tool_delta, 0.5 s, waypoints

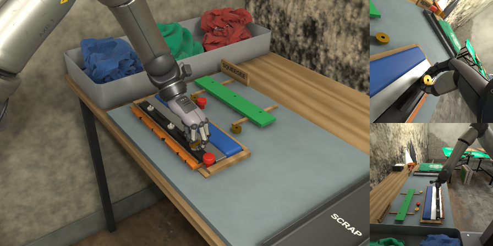R 8 521 683, 0 100 1, 70 0 -72, 22, tips 13 21 105, 20 55 106, 5 56 106, -8 34 56. Base. Camera 582, -2 57 82, 100 3 0

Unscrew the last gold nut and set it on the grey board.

R500500502500500501480t503531487i497483494m499485493r500500497 B500500500
